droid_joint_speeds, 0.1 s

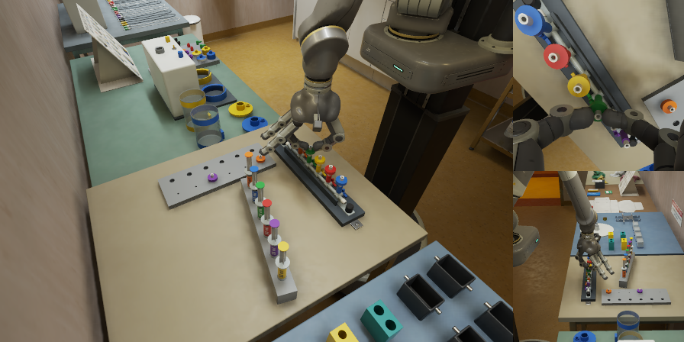R joints -37 27 -19 135 19 25 18, 409 122 93, 0 1 -100, 88 -48 -1, 8, tips 0 -18 157, 30 119 162, 0 14 159, -30 123 159. Torso joints 871. Base. Camera 727 634 599, -22 -68 -70, -94 34 -4

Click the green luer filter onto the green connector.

[0.06, 0.07, 0.06, -0.01, 0.07, -0.07, -0.03, 0.94, 0.000, 0.000, 0.000, 0.000, -0.012, 0.010, 0.000, 0.000, 0.000, 0.000, 0.000, 0.000, -0.001, 0.000, 0.000, 0.00]
